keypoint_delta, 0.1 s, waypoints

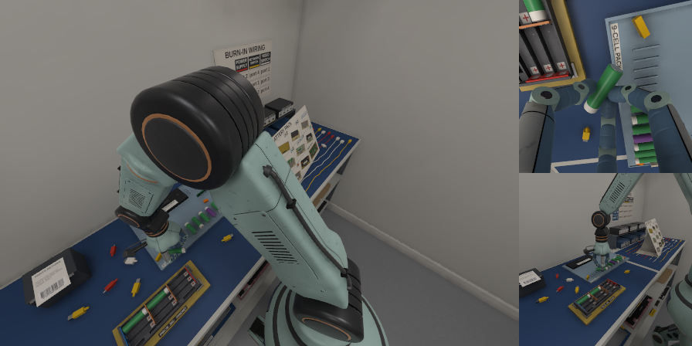R -286 599 240, -1 100 2, -17 -2 99, 11, tips 0 -20 147, 7 8 143, -6 8 144. Base. Camera 680, 0 70 71, 100 0 0

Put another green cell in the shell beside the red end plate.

R506502469504500511496500485t500515493i494492495m507491495 B500500500
